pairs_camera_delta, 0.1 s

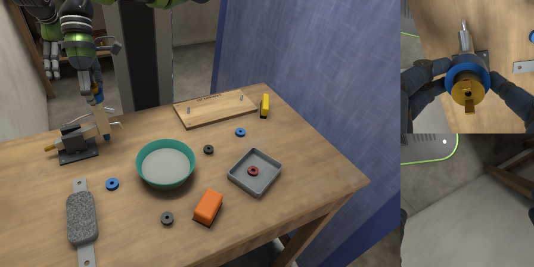R -451 -222 840, -6 83 56, 4 56 -82, 126, tips 0 -75 146, 12 74 147, -12 74 147. L -264 -100 633, -6 71 70, 18 70 -69, 34, tips 0 27 145, 12 -24 146, -12 -23 147. Camera 563, 6 -71 -70

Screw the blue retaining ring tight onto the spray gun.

R: position x=+0 y=+0 z=+0 index index_x=+0 index_y=+0 index_z=+0 middle middle_x=+0 middle_y=+0 middle_z=+0 | L: position x=+0 y=-2 z=-1 rotation rx=-0.1 ry=+0.3 rz=+0.3 grip=-15 thumb thumb_x=+0 thumb_y=-31 thumb_z=-13 index index_x=+0 index_y=+25 index_z=-10 middle middle_x=+0 middle_y=+26 middle_z=-11
